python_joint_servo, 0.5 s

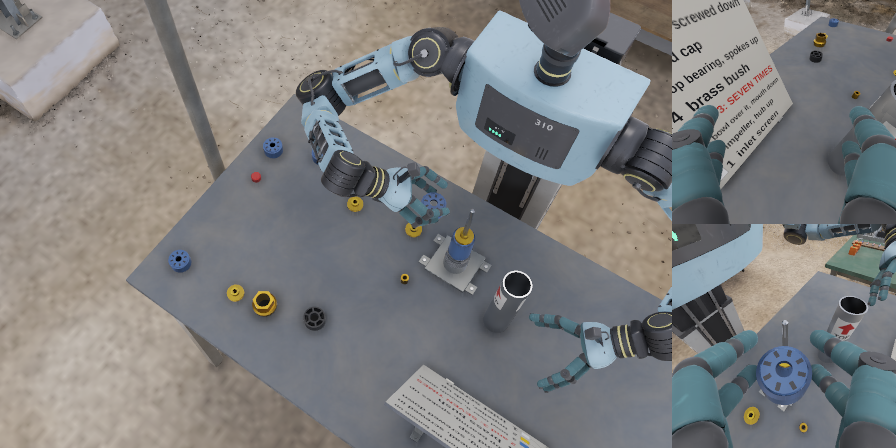R joints 39 48 -34 120 123 -90 30, 303 -73 319, -49 71 -51, 83 56 0, 45, tips 19 -31 131, 19 31 131, -19 32 131, -19 -32 131. L joints -22 42 24 124 94 -67 40, 425 254 222, 48 -72 -50, -83 -56 0, 112, tips 19 66 131, 19 -66 131, -19 -66 131, -19 66 131. Torso joints 758. Base. Camera 923 154 1477, -35 -28 -89, -58 82 -3
right.servo_j([0.685, 0.841, -0.596, 2.097, 2.149, -1.574, 0.527])
right.gripper.move(0.045)
right.move_thumb(0.019, -0.031, 0.131)
right.move_index(0.019, 0.031, 0.131)
right.move_middle(-0.019, 0.032, 0.131)
right.move_ring(-0.019, -0.032, 0.131)
left.servo_j([-0.382, 0.736, 0.420, 2.166, 1.639, -1.169, 0.692])
left.gripper.move(0.112)
left.move_thumb(0.019, 0.066, 0.131)
left.move_index(0.019, -0.066, 0.131)
left.move_middle(-0.019, -0.066, 0.131)
left.move_ring(-0.019, 0.066, 0.131)
torso.move(0.758)
base.move(0.000, 0.000, 0.000)

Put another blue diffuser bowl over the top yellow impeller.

right.servo_j([0.747, 0.778, -0.633, 2.081, 2.155, -1.584, 0.561])
right.move_middle(-0.019, 0.021, 0.129)
right.move_ring(-0.019, -0.021, 0.129)
left.servo_j([-0.383, 0.735, 0.421, 2.166, 1.641, -1.170, 0.691])
